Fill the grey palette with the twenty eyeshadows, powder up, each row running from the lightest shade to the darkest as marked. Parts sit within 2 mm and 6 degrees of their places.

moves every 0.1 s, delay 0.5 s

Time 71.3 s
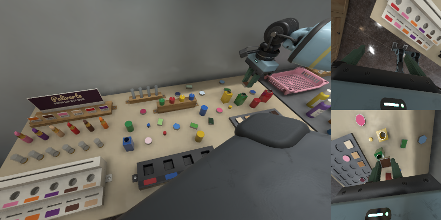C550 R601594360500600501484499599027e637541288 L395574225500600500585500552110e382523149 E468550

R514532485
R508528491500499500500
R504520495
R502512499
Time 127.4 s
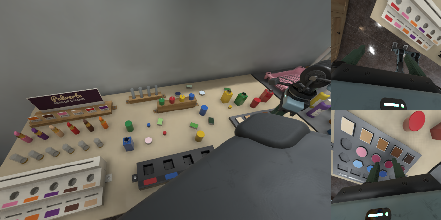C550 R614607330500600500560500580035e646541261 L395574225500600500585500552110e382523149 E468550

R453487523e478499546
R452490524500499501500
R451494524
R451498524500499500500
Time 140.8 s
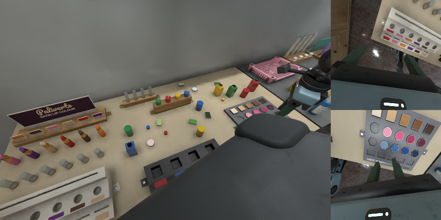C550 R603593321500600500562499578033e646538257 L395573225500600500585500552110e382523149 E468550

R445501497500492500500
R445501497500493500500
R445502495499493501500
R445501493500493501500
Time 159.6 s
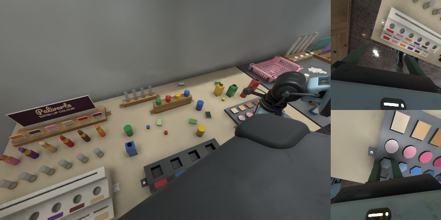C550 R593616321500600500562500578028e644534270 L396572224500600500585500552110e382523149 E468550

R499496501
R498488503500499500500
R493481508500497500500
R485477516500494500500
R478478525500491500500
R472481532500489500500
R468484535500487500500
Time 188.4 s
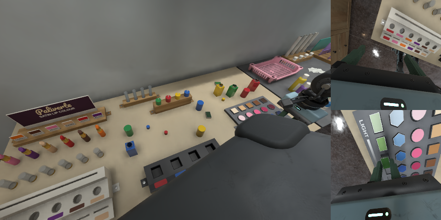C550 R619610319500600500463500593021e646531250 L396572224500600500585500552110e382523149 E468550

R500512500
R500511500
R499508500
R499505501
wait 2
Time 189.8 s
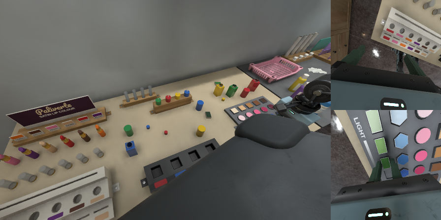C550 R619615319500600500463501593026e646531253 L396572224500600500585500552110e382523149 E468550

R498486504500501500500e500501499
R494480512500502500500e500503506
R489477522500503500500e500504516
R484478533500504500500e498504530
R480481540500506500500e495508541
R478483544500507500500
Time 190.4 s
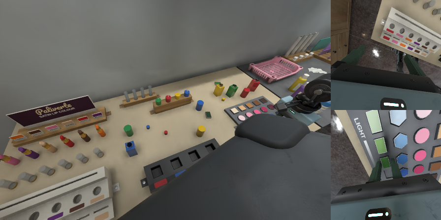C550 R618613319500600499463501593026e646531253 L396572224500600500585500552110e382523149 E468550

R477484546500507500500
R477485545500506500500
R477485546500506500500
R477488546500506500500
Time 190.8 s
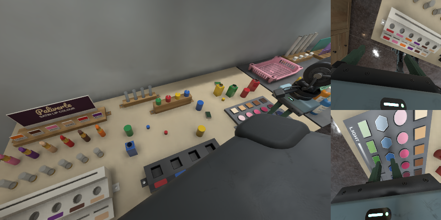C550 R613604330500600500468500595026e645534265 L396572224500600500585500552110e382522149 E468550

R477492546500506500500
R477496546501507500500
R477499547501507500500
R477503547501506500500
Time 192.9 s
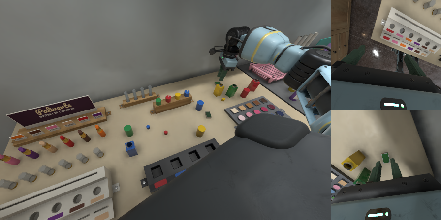C550 R581609396500600500502500600026e603549323 L396572224500600500585500552110e382523149 E468550

R499510500
R500506500
R500503500
hold
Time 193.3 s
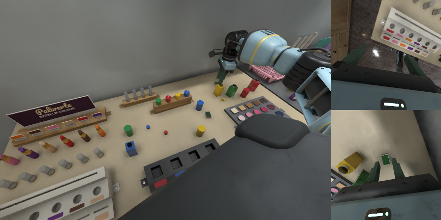C550 R581614396500600500503500600033e603551323 L396572224500600500585500552110e382523149 E468550

hold
hold
R500499500500500500486
hold
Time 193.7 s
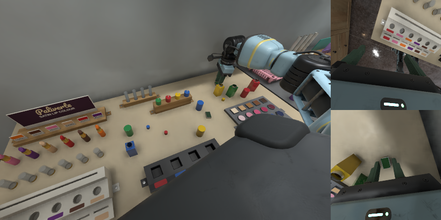C550 R581618396500600500503500600033e602552323 L396572224500600500585500552110e382523149 E468550

hold
hold
hold
R500498500
R501492499
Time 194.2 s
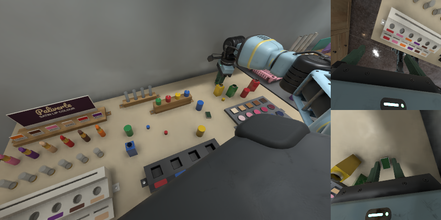C550 R581618396500600500503500600021e602552323 L396572224500600500585500552110e382523149 E468550

R502483498500499500500
R505473494500498500500
R508464487500497500500
R513460480500496500500
R517461474500494500500
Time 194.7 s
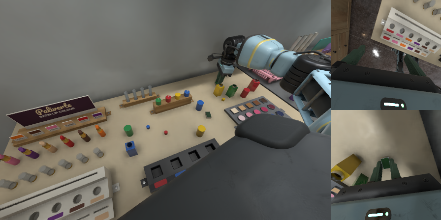C550 R581616396500600500503500600021e603551323 L396572224500600500585500552110e382523149 E468550

R521469469500494500500
R524479464500494500500
R527489460499494500500
R529496458499494500500
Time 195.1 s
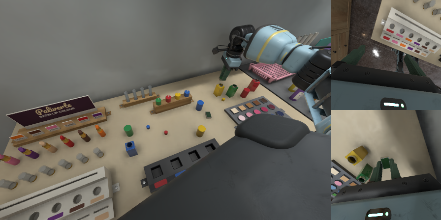C550 R584602391500600500498500600021e611546319 L396572224500600500585500552110e382523149 E468550

R529500457500494500500
R530503456500494500500
R529506457499494500500e525492456
R528510458499494500500e521495456
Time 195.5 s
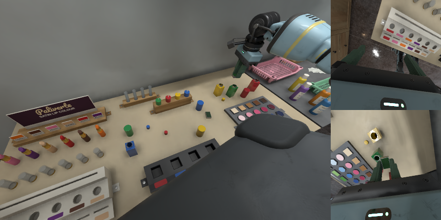C550 R594592376500600500489500599021e626542306 L396572224500600500585500552110e382523149 E468550

R528514459500493500500e518494455
R528517458499493500500e515493455
R528518459499494500500
R527518460500494500500
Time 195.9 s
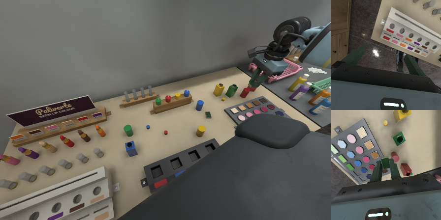C550 R607593357500600500480500598021e638537287 L396572224500600500585500552110e382523149 E468550

R526518462500495500500
R523517466500495500500e503497465
R517514474500496500500e501500475
R511512484e500500486
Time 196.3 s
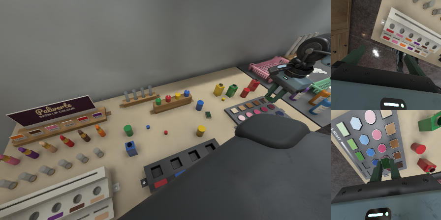C550 R619600339500600500471500596021e644535267 L395572224500600500585500552110e382523149 E468550

R506509493499499500500e500499496
R502506498e500500501
R500504500e500500502
R500502500e500500501
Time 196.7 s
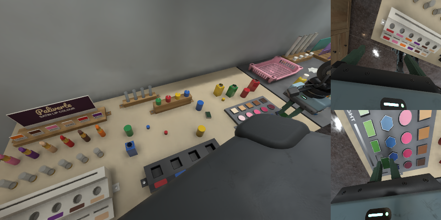C550 R628606325500600500464499593021e646532252 L396572224500600500585500552110e382523149 E468550

Re500500500
hold
hold
hold
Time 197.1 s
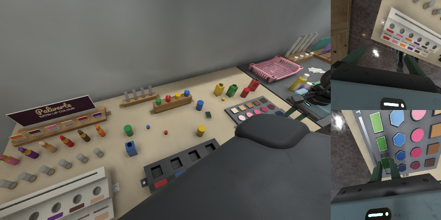C550 R630610323500600500463500593021e646532251 L396572224500600500585500552110e382522149 E468550

R500505500
R499510500
R499512500
R500511501
R500508501
R500505500
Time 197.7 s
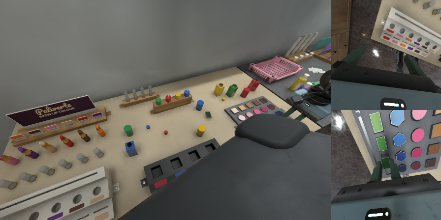C550 R630610323500600500463500593021e646532251 L396572224500600500585500552110e382522149 E468550

R500503500501501500497
R500501500
R500501500500500500500
hold
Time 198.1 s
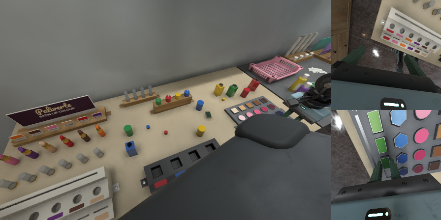C550 R630615323500600500463500593021e646533253 L396572224500600500585500552110e382522149 E468550

hold
hold
R500501500500500500505
hold
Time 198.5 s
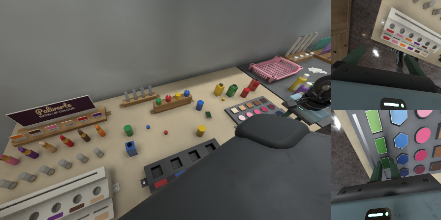C550 R630615323500600500464500593021e646533253 L396572224500600500585500552110e382522149 E468550

hold
hold
R500500500e500504500
R500498500
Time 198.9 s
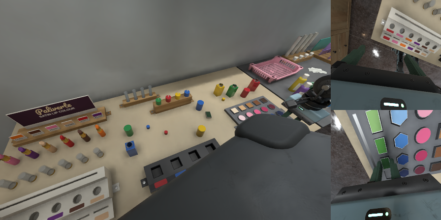C550 R630615323500600500463500593026e646533253 L396572224500600500585500552110e382522149 E468550

R498493500500499500500
R496486501500498500500
R489482502500495500500
R480480504500491500500
R471483506500486500500e500501510
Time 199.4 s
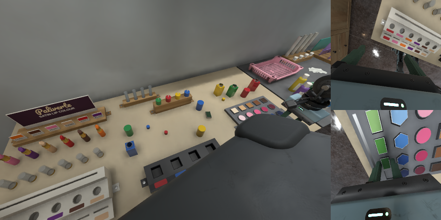C550 R630615323500600500463500593026e646533252 L396572224500600500585500552110e382522149 E468550

R464487507500483500500e500504515
R460490508500482500500e499504521
R459492508500482500500e497504526
R458494508500481500500
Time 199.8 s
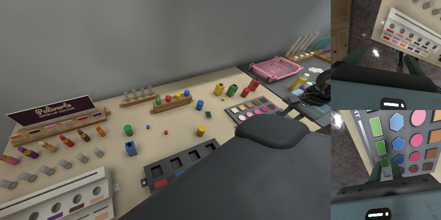C550 R625608324500600500456500590026e646532253 L396572224500600500585500552110e382522149 E468550

R458495508500481500500
R459495508500481500500
R459496508500481500500
R458497508500482500500
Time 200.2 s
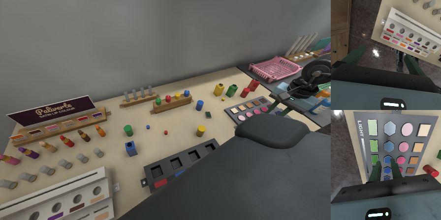C550 R608604327500600500435500576026e645534262 L396572224500600500585500552110e382523149 E468550

R458496508500482500500
R459496508500481500500
R459497508501481500500
R459497508500482500500
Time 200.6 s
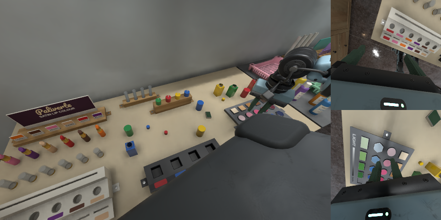C550 R590602331500600500416500554026e642536275 L396572224500600500585500552110e382522149 E468550

R459497508500482500500
R463502508500483500500
R469510506500486500500
R479517504500491501500
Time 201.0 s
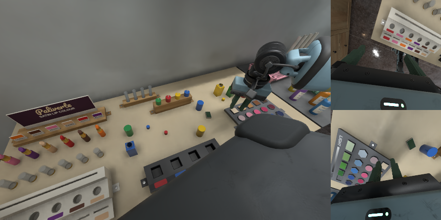C550 R572600335500600500404500528026e636539291 L396572224500600500585500552110e382522149 E468550

R489520502500495501500
R496517501
R499510500
hold
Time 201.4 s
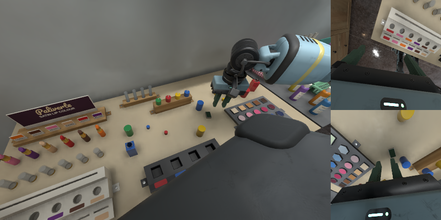C550 R557601338501600500400501504026e626543305 L396572224500600500585500552110e382522149 E468550

hold
R500500500
hold
hold
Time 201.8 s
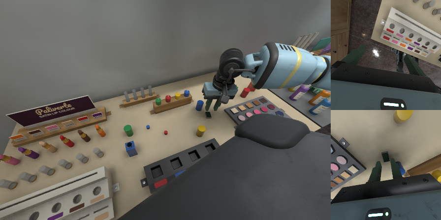C550 R553608339500600500400500500026e623545308 L396572224500600500585500552110e382523149 E468550

R500504500500500500508
R500508500
R500512500
R500514501
R500514501
R500513500
R500510500
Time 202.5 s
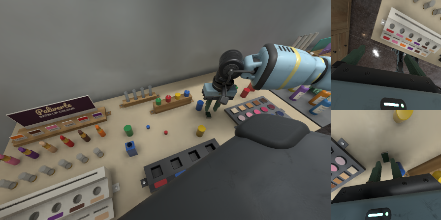C550 R553610339500600500400500500034e623546308 L396572224500600500585500552110e382523149 E468550

R500506500
R500503500
hold
hold
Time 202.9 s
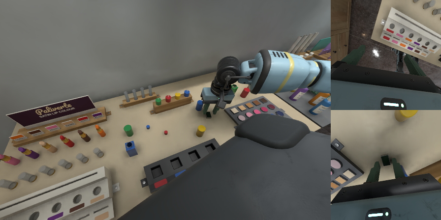C550 R553615339500600500400500500034e623547308 L396572224500600500585500552110e382523149 E468550

hold
R500500500500500500485
hold
hold
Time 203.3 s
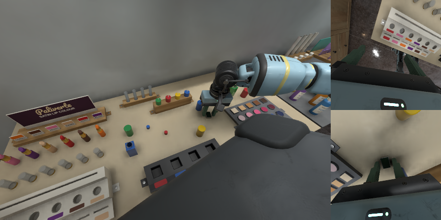C550 R553618339500600500400500500034e623547308 L396572224500600500585500552110e382523149 E468550

hold
R500499500
R500498500
R502493500
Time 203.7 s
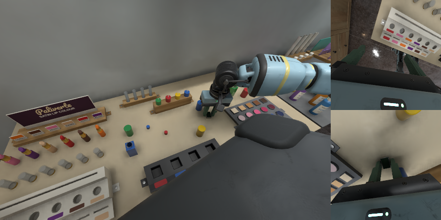C550 R553618339500600500400500500021e623547308 L396572224500600500585500552110e382523149 E468550

R505486500500502500500
R512482498500505500500
R522481497500509500500
R533483496500513500500
R540486495500516500500
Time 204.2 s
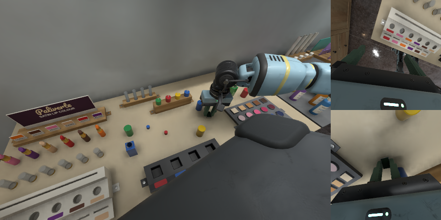C550 R554616339500600500400500500021e623547308 L396572224500600500585500552110e382523149 E468550

R544490494500517500500e525488464
R546493494500518500500e522491462
R546494494500518500500
R546494495500518500500
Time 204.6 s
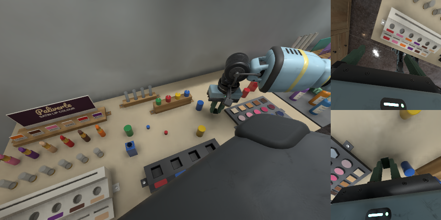C550 R563609338500600500401500513021e630542301 L396572224500600500585500552110e382523149 E468550

R546496494499518500500
R546497495499518500500e511493466
R546499494500518499500e508495469
R547500495500519499500e507496470
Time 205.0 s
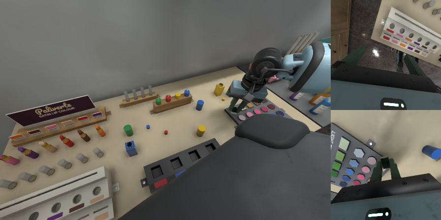C550 R582604335500600501408499538021e639537284 L396572224500600500585500552110e382523149 E468550

R547502494500518500500
R546503494500518500500
R546504494500518500500
R546505495500518500500
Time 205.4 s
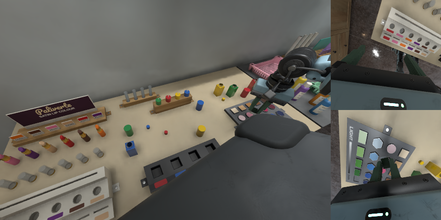C550 R602603332500600500421500562021e644534269 L396572224500600500585500552110e382523149 E468550

R543506495500517500500e501501486
R538506496500515500500e501503489
R528507497500511500500
R517507498500507499500
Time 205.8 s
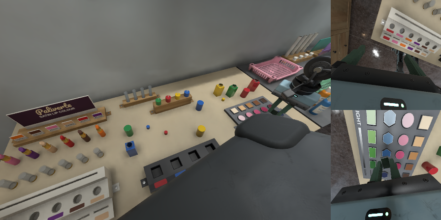C550 R622605329500600500441500581021e646532258 L396572224500600500585500552110e382523149 E468550

R508507499
R503506500500501500500
R500504500
hold
